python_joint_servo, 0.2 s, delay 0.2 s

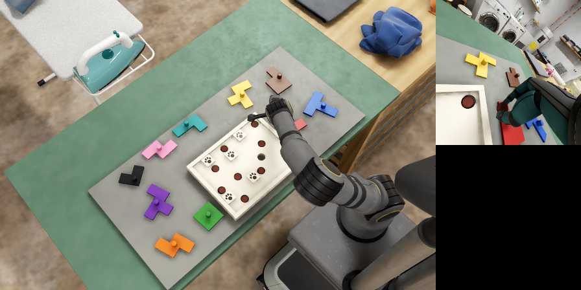R joints -67 44 -75 121 30 23 32, 480 -52 74, 0 0 -100, 64 -77 0, 9, tips 13 23 104, 13 52 105, 5 38 53. Torso joints 564. Base. Camera 4 559 1323, 36 -29 -89, -66 -75 -3
arm.servo_j([-1.171, 0.761, -1.301, 2.109, 0.520, 0.409, 0.559])
arm.gripper.move(0.009)
arm.move_thumb(0.013, 0.023, 0.104)
arm.move_index(0.013, 0.052, 0.105)
arm.move_middle(0.005, 0.038, 0.053)
torso.move(0.564)
base.move(0.000, 0.000, 0.000)

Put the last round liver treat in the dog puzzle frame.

arm.servo_j([-1.660, 0.952, -1.480, 2.221, 0.537, 0.666, 0.931])
arm.gripper.move(0.000)
arm.move_thumb(0.014, 0.034, 0.101)
arm.move_index(0.015, 0.042, 0.102)
